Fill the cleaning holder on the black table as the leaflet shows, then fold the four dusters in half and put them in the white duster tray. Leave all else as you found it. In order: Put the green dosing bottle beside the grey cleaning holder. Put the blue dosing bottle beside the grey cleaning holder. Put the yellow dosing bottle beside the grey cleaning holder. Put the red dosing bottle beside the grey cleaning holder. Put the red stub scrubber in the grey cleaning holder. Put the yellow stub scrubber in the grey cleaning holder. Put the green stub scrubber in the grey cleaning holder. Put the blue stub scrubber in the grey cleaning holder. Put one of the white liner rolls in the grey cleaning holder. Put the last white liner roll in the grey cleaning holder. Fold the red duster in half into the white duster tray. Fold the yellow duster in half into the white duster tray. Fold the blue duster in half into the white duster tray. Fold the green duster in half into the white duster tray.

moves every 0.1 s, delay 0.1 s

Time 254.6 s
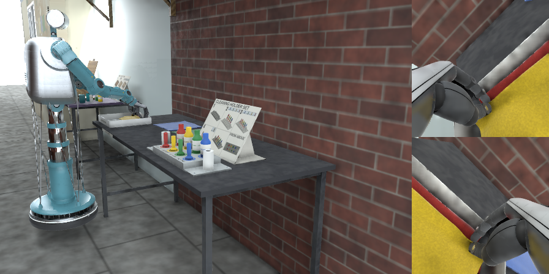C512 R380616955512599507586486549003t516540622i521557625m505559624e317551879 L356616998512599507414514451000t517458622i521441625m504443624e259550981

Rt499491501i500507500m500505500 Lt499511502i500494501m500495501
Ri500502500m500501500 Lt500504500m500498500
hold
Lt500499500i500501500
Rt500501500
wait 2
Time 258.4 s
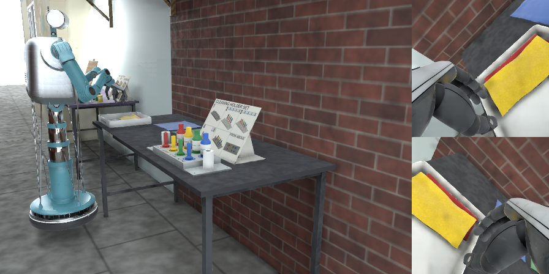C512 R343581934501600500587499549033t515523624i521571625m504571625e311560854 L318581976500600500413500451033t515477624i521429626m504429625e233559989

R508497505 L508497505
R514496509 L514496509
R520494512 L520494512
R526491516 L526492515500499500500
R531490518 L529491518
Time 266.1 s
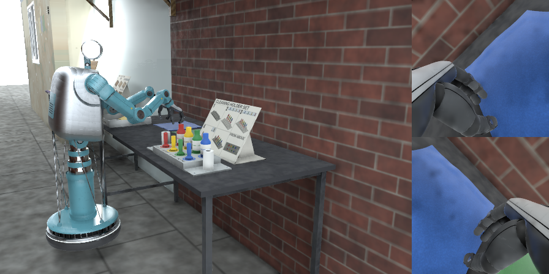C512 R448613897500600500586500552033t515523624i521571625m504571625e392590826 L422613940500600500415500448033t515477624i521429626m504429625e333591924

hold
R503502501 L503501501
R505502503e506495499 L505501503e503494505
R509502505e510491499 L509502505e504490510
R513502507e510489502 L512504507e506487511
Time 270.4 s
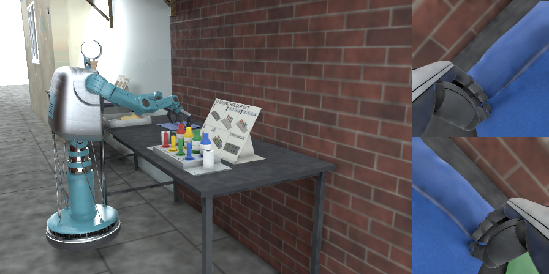C512 R462623906501600501585499552005t516541621i521559623m504563623e399576832 L437623948500600501415501448003t517457620i520441623m504439623e343576925

R499505499t500504499i500495499m500498500 L498506500t499498500i500505499m500502501
Rt500501501i500497500m500499501 Lt499501501i500503500m500501501
Rt499499501i500498500m500500501 Lt499503502i500502500m500500501
R500506499 Lt499503502
Rt499501500i500497500m500499500 Lt499503501i500501500
Rt500502499i500496499m500498500 Lt499500501i500502500m500501501
Rt500510496i499491497m500496499 Lt500493497i500507498m500504499
R499506499t501518493i499486495m500493498 Lt501484493i500513495m500507498
Lt502482492i500514494m500508497
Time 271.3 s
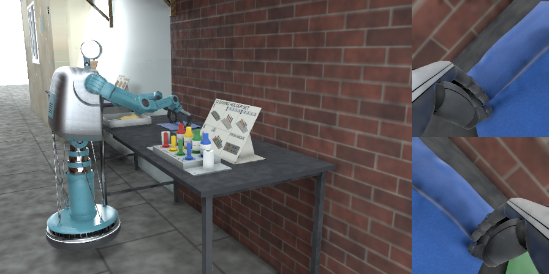C512 R462623906501600501585499552004t516540622i521558624m504560624e399576832 L437623948501600501415501448003t516459622i521442624m504441624e343576925

Li499514495
R500506499499501501500t502519492i499485494m500494497
hold
Lt502483492i500515494
R500506498 Lt502482492m501505498
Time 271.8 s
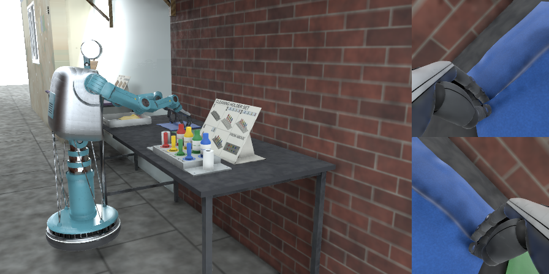C512 R462622906501600501586499552002t516541622i520558624m504558624e399575833 L437623948501600501415501448000t516458622i520442624m504444623e343576925

Rm501494498
hold
Rt502519492
Ri500484494
hold
R500504498 L499504499
R500502498t502520491m500494497 L499502499
R500498499 L499498499e499499506
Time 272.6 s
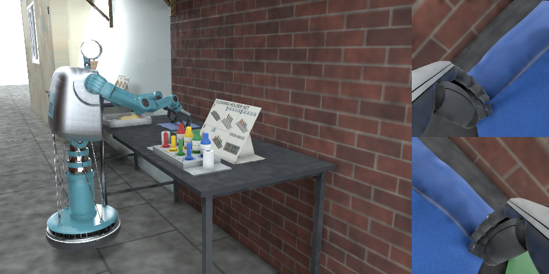C512 R462622906501600501586499552002t516540623i521557625m505557624e399576833 L436623948500600501415501447000t517458622i522442624m505445623e343576925

R500493499 L499493499e498497508
R501488499 L499487500
R501483499 L500483501500501500500
R500482500m500495498 L500482500
R500482500 L500481500
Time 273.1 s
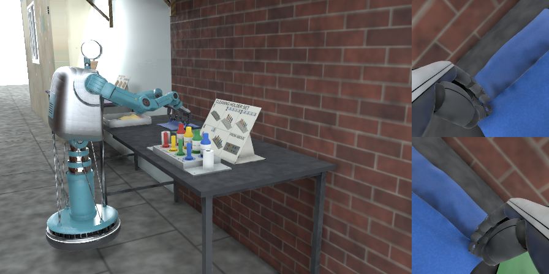C512 R462616905500600500586500552001t516541623i521557625m504556623e400575832 L436617948500600500414500448000t517458622i522442624m505445623e343575928

R500482500 L500481500
R500481500499500500500t502521491i499484493 L500482500
R500481500 L500482501499500501500
R499482500 L500481501
R500482500500500501500i499483493 L500481500
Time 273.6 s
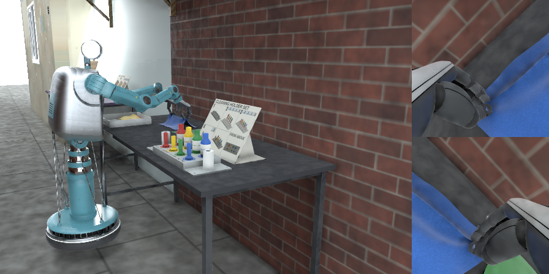C512 R462606905500600499586500552001t516541623i521557625m504556624e402572832 L436606948499600500414499448000t517458622i522442624m505445623e344572929

R500481500 L500481499
R500482500 L500482500
R500482500 L500482500
R500482500m500494498 L500481500
R499481499 L499481499
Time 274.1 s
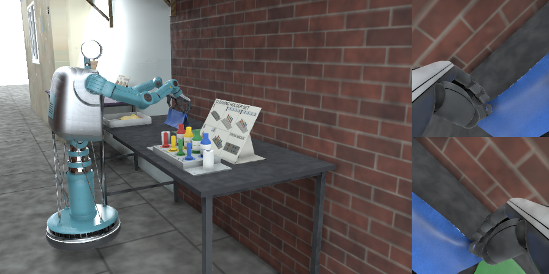C512 R462596905499600500586501552001t516541623i520558625m504556624e404568833 L436596948499600499414499448000t517458622i522442624m505445623e345568930

R498481499 L499481499
R498482499499500500500 L498482499
R499482499 L498482498
R498481498 L498481498500501500500
R497482498 L498481498
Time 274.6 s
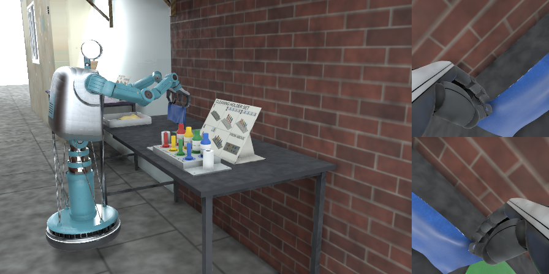C512 R461586905499600499586501552001t516541623i520557625m504555624e405563834 L435586947499600499414499448000t517458622i522442624m505445623e347564931

R498482498 L498482498
R498482498 L498482498
R498483498 L498483498
R498486499 L498486498
R498489499 L499489499
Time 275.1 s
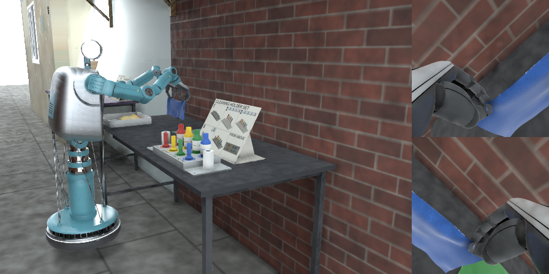C512 R460576903500600499586501552001t516541623i520557625m504555624e406559835 L434576946499600499414499449000t517458622i522442624m505445623e348559931

R498492499 L499492500
R499494499 L499494500
hold
hold
hold
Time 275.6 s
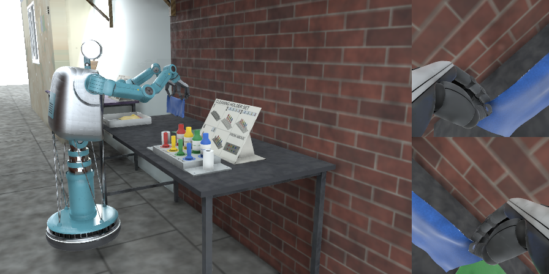C512 R459573903500600499586501552001t516541623i520557625m504555624e406557835 L434573946499600499414499449000t517458622i522442624m505445623e348557932

hold
hold
hold
hold
hold
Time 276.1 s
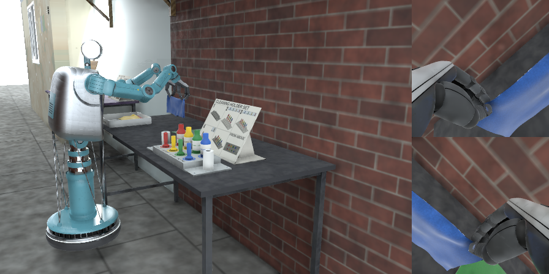C512 R459573903499600499586501552001t516541623i520557625m504555624e406557835 L434573946499600499414499449000t517458622i522442624m505445623e348557932

hold
hold
hold
hold
hold
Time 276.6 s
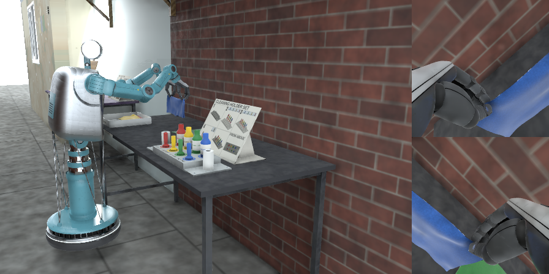C512 R459573903499600499586501552001t516541623i520557625m504555624e406557835 L434573946499600499414499449000t517458622i522442624m505445623e348557932

hold
hold
hold
hold
hold
B499502500
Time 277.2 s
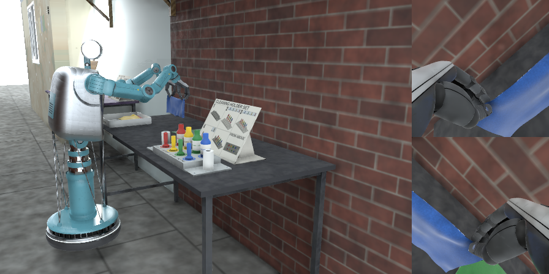C512 R459573903499600499586501552001t516541623i520557625m504555624e406557835 L434573946499600499414499449000t517458622i522442624m505445623e348557932

B495506500
B490513499
L499499500 B484521499
B479529499
R499499501 B475535499
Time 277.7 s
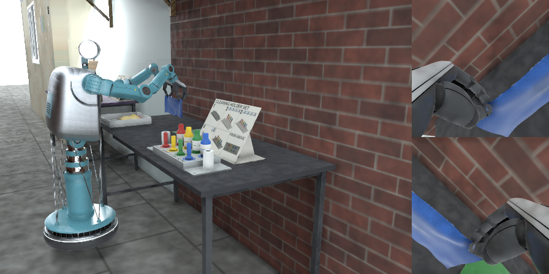C512 R453573905499600499586501551001t516541623i520557625m504555624e400557837 L428573948499600499414499449000t517458622i522442624m505445623e342557934

B471540499
B467544498
B464548498
B462551498
B461552498
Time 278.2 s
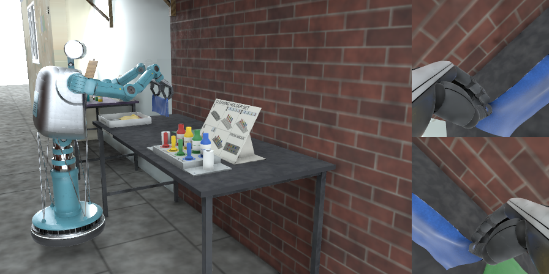C512 R427573916499600499586501551001t516541623i520557625m504555624e373557848 L402573958499600499414499450000t517458622i522442624m505445623e316557945

B461553498
B461553498
B462552498
B463549498
B466546498
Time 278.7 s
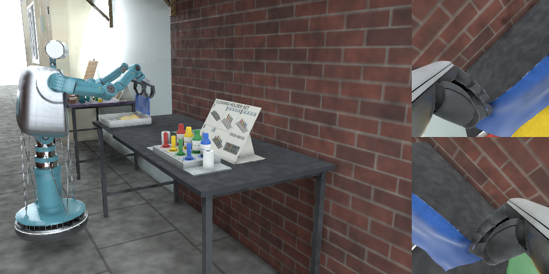C512 R393573929500600499586501550001t516541623i520557625m504555624e339557861 L368573972499600499413499450000t517458622i522442624m505445623e283557959

B469542498
B473537499
B477531499
B482524499
B487517499
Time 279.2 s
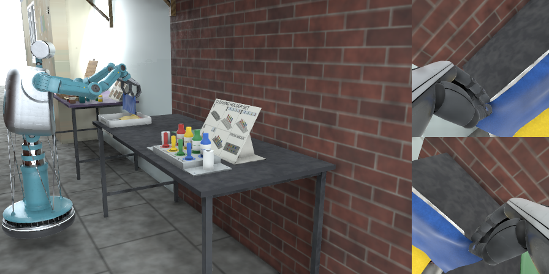C512 R368573939500600499587501550001t516541623i520557625m504555624e314557872 L343573982499600499413499451000t517458622i522442624m505445623e258557970

B493510500
hold
hold
hold
hold
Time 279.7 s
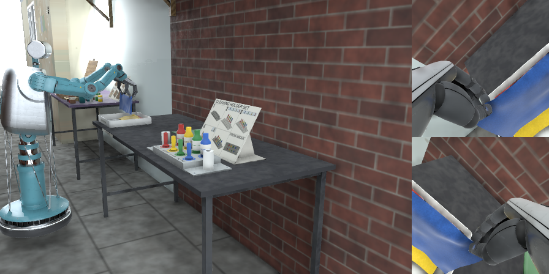C512 R363573941499600499587501550001t515541623i520557625m504555624e308557874 L338573985499600499413499451000t517458622i522442624m505445623e252557972

hold
hold
hold
hold
hold
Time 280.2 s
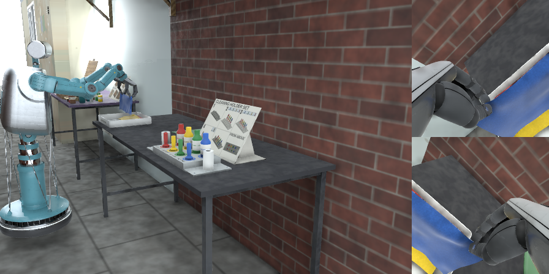C512 R363573941499600499587501550001t515541623i520557625m504555624e308557874 L338573984499600499413499451000t517458622i522442624m505445623e252557972

hold
hold
hold
hold
hold
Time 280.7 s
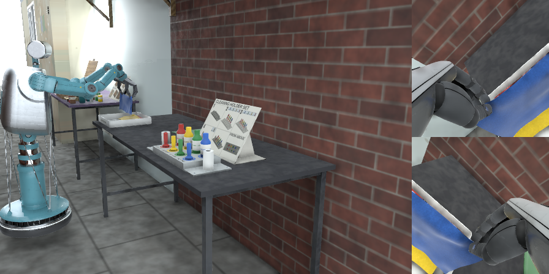C512 R362573941499600499587501550001t515541623i520557625m504555624e308557874 L338573985499600499413499451000t517458622i522442624m505445623e252557972

hold
hold
hold
hold
hold
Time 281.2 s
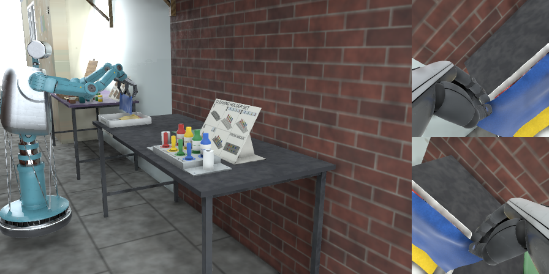C512 R362573941499600499587501550001t515541623i520557625m504555624e308557874 L338573985499600499413499451000t517458622i522442624m505445623e252557972

hold
hold
hold
hold
hold
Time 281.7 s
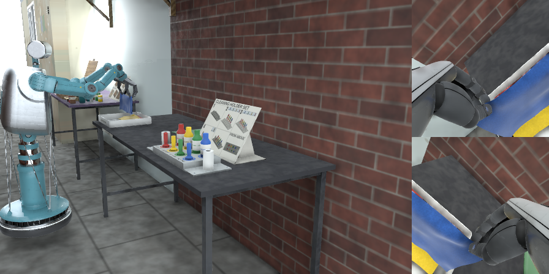C512 R362573941499600499587501550001t515541623i520557625m504555624e308557874 L338573985499600499413499451000t517458622i522442624m505445623e252557972

hold
hold
hold
hold
hold
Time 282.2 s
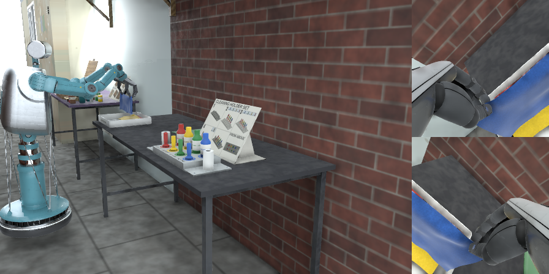C512 R362573941499600499587501550001t515541623i520557625m504555624e308557874 L338573985499600499413499451000t517458622i522442624m505445623e252557972

hold
hold
R500501500 L499501500
R499503501 L499503501
R498506501 L498506501
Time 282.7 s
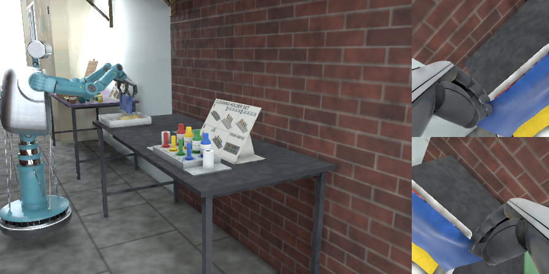C512 R362573941499600499587501550001t515541623i520557625m504555624e308557874 L338573984499600499413499451000t517458622i522442624m505445623e252557972

R497508501 L497508501
R497511502 L496511502
R496513502501500500500 L496513502
R495514502 L496514502500499499500
R496514501 L496514502
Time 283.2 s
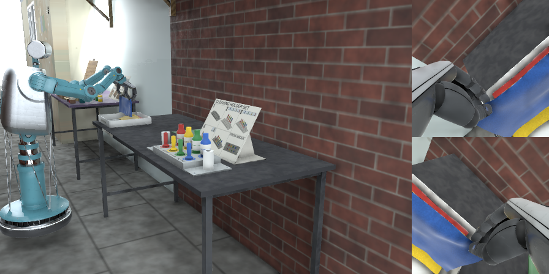C512 R361579942499600500587501550001t515541623i520557625m504555624e307561874 L336579985499600499413499451000t517458622i522442624m505445623e250562973

R496514501 L496515501
R496515500 L496515500
R497515499 L496515499
R496515499 L496515498
R495514498 L495514497
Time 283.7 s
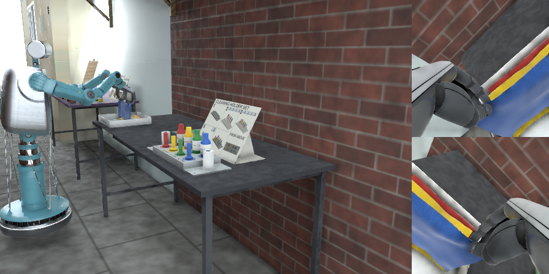C512 R359587942499600500587501550001t515541623i520557625m504555624e306567872 L334587985500600499413500450000t517458622i522442624m505445623e247569974

R493513496 L493513496
R492512494 L491511495500500501500
R490511494 L490510494
R489510494499500501500 L490509494e491508506
R489509494e501507490 L490510495499500501500e490506510
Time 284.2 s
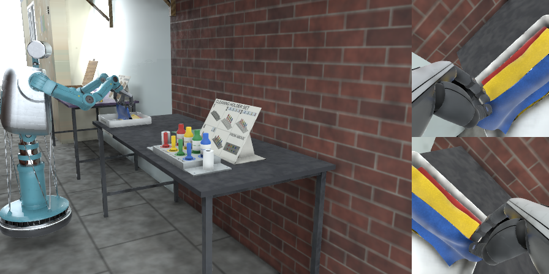C512 R354593940500600500587501550001t515541623i520557625m504555624e304575869 L329593983499600500413499450000t517458622i522442624m505445623e243575974

R490509495499500502500e504505488 L490510495e491506508
R491511494e502506490 L490511494499500502500e491506507
R491511494e499508492 L490511494e491503508
R490511494499500501500e500507490 L490510495499500501500e491505506
R490510495499500502500e502504489 L490510495499500501500e492507503
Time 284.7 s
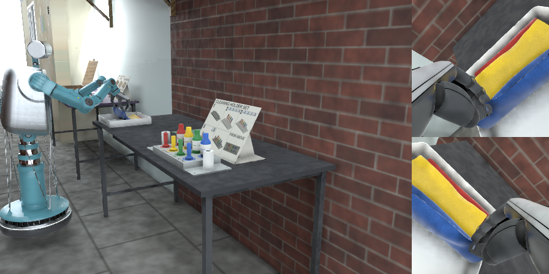C512 R349599937498600498587503550001t515541623i520557625m504555624e304579864 L324599980497600499413497450000t517458622i522442624m505445623e238578979

R491511495e501505490 L491511494499500502500
R491511495e499507492 L491511495
R490511494499500502500e500505491 L490511495499500502500
R490511495e503502490 L491511495
R491511495499500502500t503522490e502503491 L491511495499500502500
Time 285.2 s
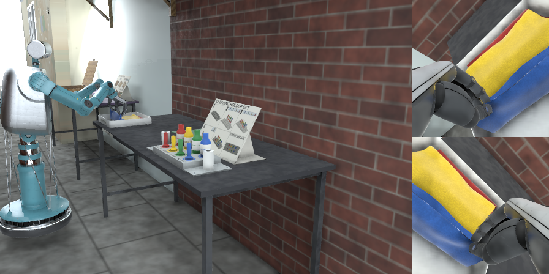C512 R343605934495600497587506549001t515540623i520557625m504555624e304582858 L319605977495600497414494450000t517458622i522443624m505445623e234583979

R491511495499500502500 L491511495
R491511495499500502500 L491511495499501502500
R491511494499500502500 L491511495
R492511494499500502500 L491511495499500502500m500505498
R491511495499500502500 L491512495
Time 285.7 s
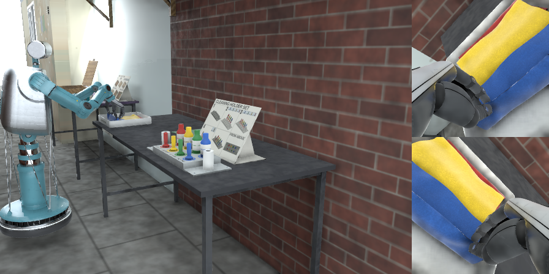C512 R338611931492600495586510549001t515540623i520557625m504555624e304585854 L314611974492600496413491451000t517458622i522443624m505445623e230587979

R491511495i500483493 L491511495499500502500
R491511495499500501500 L491511495499500502500
R492510495499500502500 L492510495499500501500
R493508496 L493509496499500501500
R494507497499500501500 L494506497499500501500
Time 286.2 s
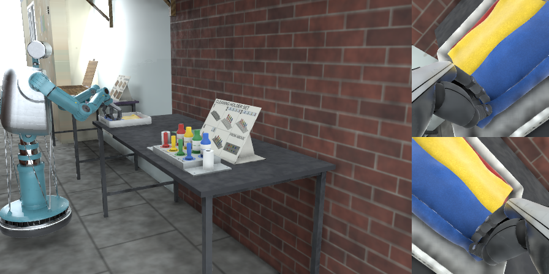C512 R333617928489599494586513549001t515540623i519557625m504555624e302589852 L309617971489599494414488451000t517458622i522443624m504445623e226591979

R496506498 L496505497
R498504499 L497504498500500501500
R499502499
hold
hold
Lt501482492i498515495
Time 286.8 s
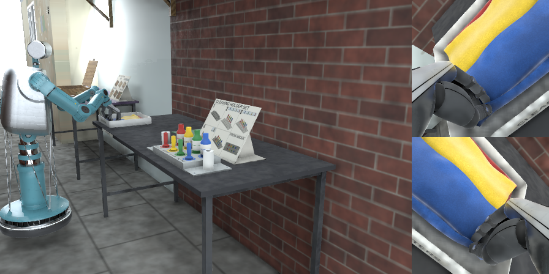C512 R332619927488599493586514549001t515540623i519557625m504555624e301590850 L307619970488599493414486451000t517459622i521443625m504446623e225592978

Rt502514495i501489496m501498499 Lt500489496i499509497m500501500
Rt501499499i502500499m500506500 Lt499503500i499499500m500494501
Rt500488501i501508500m500510501 Lt498512502i500492501m500489502
Rt499486501i500510500m500510501 Lt498514502i500490501m500489501
Rt499487502i500509501 Lt499513502
Rt500495501i500504501 Lt500506500i500497500
Lt500501500
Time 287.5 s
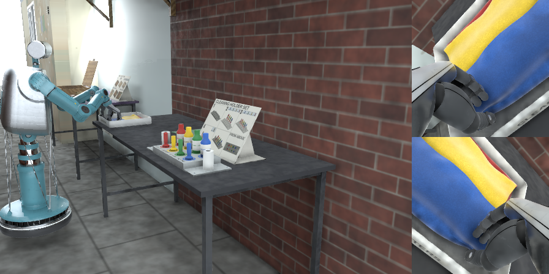C512 R332619927488599493586514549025t515527624i521567625m504566625e301590850 L307619970488599493414486451024t515473624i521433626m504434625e225592978

Rt500501500i500499500
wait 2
R500497500 L500497500m500501500
R500494500 L500494500
R500490500 L500490500
R500486500m500499500 L500487500
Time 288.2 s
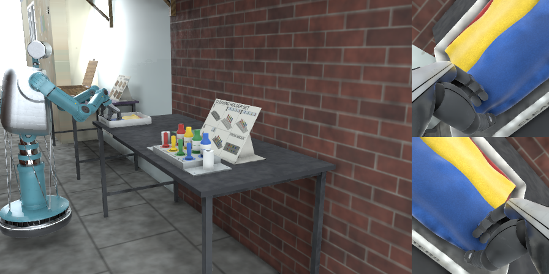C512 R332618927488599493586514549024t515527625i521566625m504567625e301590851 L307617970488599493414486451024t515473624i521434625m504434625e225592978

R500482500 L500482500500500499500
R500479500501500499500 L500478500
R500476500 L501476501
R501475500t500498500i500503500m500503500 L501476500500500499500t500503500i500497500m500497500
R501476501501500499500t500495500i500505500m500505500 L501475500501500498500t500505500i500495500m500495500
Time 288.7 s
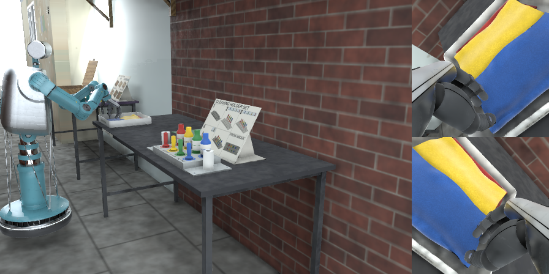C512 R332607927489599494586512549024t515527625i521566625m504566625e303587852 L307607970489599493414487451024t515473624i521434625m504434625e228589980

R501475501502500497500t500496500 L501475501502500497500i500496500
R501475501502500496500 L502475501502500497500
R502475501502500496500 L502476501502500497500
R502476501502500496500 L502476501502500496500
R502477501501500497500 L502477501502500496500
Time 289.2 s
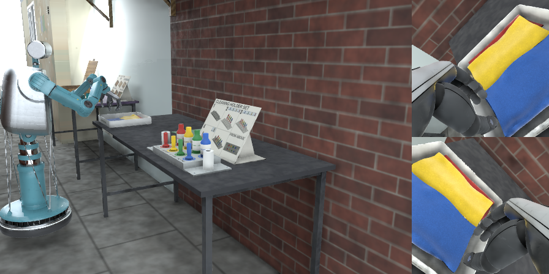C512 R333594928494600497587506550033t515523625i521571625m504571625e306582855 L308594971494600496413493451033t515477624i521429625m504429625e232584981

R502481501501500497500e506489503 L502481501502500497500
R502485501e505491501 L501485501502500498500
R501490501501500499500 L501489501
R500492501501500499500 L500493501500500499500
L500497500
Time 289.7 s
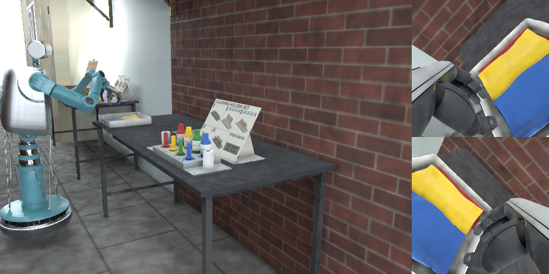C512 R334584928499600500587501550033t515523625i521571625m504571625e308577856 L309584971499600500413499450033t515477624i521429625m504429625e235580982

hold
hold
hold
R503499500 L503499501
R507498501 L507497501
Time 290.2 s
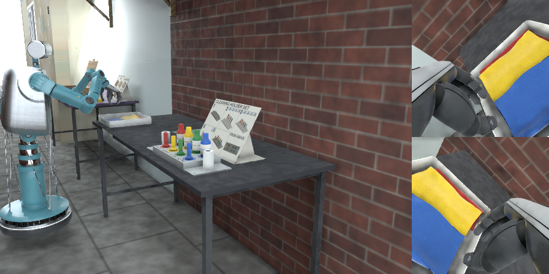C512 R334583928500600500587500550033t515523625i521571625m504571625e309577856 L309583971500600499413500450033t515477624i521429625m504429625e235580982

R512496501 L512496502e507490500
R516494502 L516495502e508485503
R521492503 L521492503e510479504
R525491503 L525491504e512476503
R526490504500501499500 L526491504e513475501
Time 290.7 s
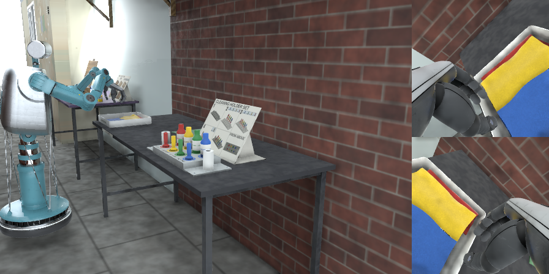C512 R342580929499600500587501550033t515523625i521571625m504571625e310573857 L318580973500600500413499450033t515477624i521429625m504429625e239573983

R526491504e507482502 L526491504501500499500e513475499
R526491503e509479499 L526490504e513475497
R526491502e507481500 L525490504e513478493
R522492503 L522492503e512483490
R518493503 L518494503
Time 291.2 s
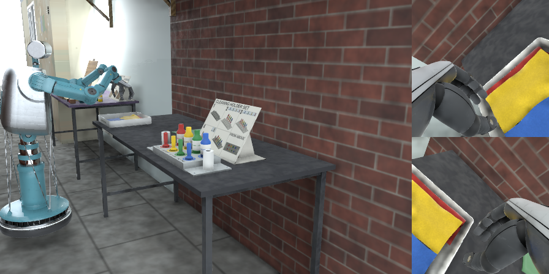C512 R356575931500600499587501549033t515523625i521571625m504571625e314563859 L332575975500600500413500450033t515477624i521429625m504429625e246559981

R513495502 L513495502
R509497501 L509496501
hold
hold
R500500500 L500500500
